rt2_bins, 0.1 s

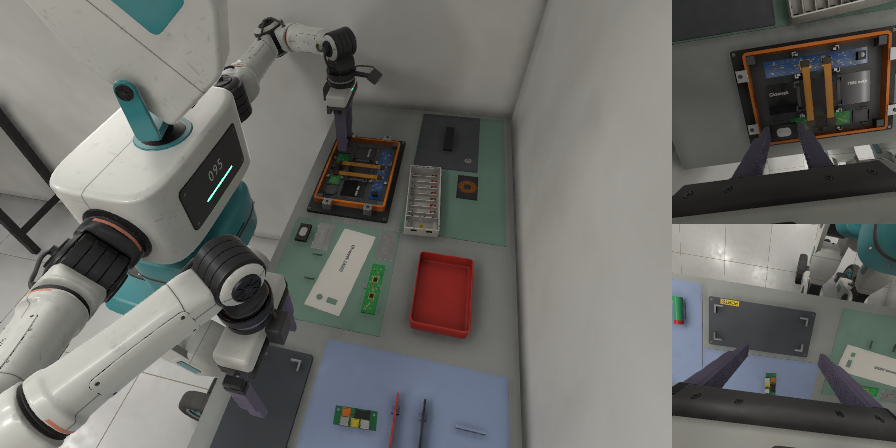R 343 -262 906, 1 1 -100, -3 100 1, 128. L 278 385 853, 0 -1 -100, 3 -100 1, 49. Base. Camera 545 -469 1519, -23 62 -75, 96 28 -6

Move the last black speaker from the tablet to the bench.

0 128 128 128 128 128 128 0 127 138 132 128 128 128 177 128 128 128
